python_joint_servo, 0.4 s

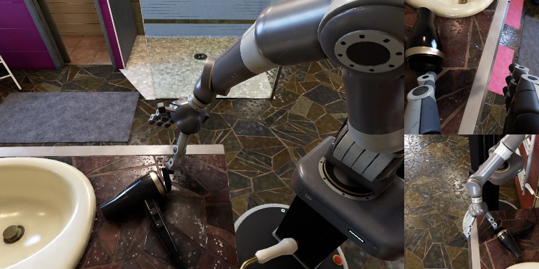R joints 1 33 -75 133 77 55 -45, 341 -446 87, 46 -29 -84, -37 -92 12, 152, tips 0 -93 176, 30 90 178, 0 90 178, -30 90 178. Torso joints 744. Camera 574 10 652, -44 -53 -72, -78 63 2
arm.servo_j([0.018, 0.573, -1.301, 2.321, 1.347, 0.964, -0.787])
arm.gripper.move(0.152)
arm.move_thumb(0.000, -0.093, 0.176)
arm.move_index(0.030, 0.090, 0.178)
arm.move_middle(0.000, 0.090, 0.178)
arm.move_ring(-0.030, 0.090, 0.178)
torso.move(0.744)

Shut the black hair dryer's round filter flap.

arm.servo_j([0.057, 0.607, -1.257, 2.289, 1.382, 0.978, -0.798])
arm.move_thumb(0.000, -0.092, 0.176)
